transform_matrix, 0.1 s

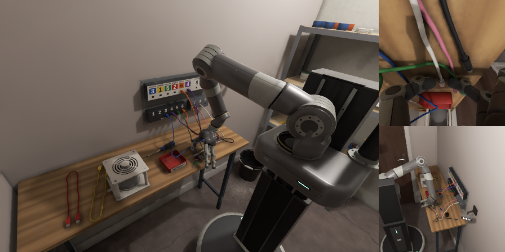R 105 -441 827, 51 -2 -86, 6 100 1, 22, tips 0 -24 158, 30 125 157, 0 22 159, -30 124 157. Base. Camera 655 162 1562, -52 -66 -55, -81 58 7
matrix: -0.861 0.056 0.506 0.105 0.053 0.998 -0.019 -0.441 -0.506 0.011 -0.862 0.827; gripper: 0.022; thumb: 0.000 -0.024 0.158; index: 0.030 0.125 0.157; middle: 0.000 0.022 0.159; ring: -0.030 0.124 0.157
base: 0.000 0.000 0.000

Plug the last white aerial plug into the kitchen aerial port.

matrix: -0.861 0.056 0.506 0.105 0.053 0.998 -0.020 -0.441 -0.506 0.009 -0.862 0.824; gripper: 0.014; thumb: 0.000 -0.019 0.158; index: 0.030 0.124 0.157; middle: 0.000 0.020 0.160; ring: -0.030 0.125 0.157
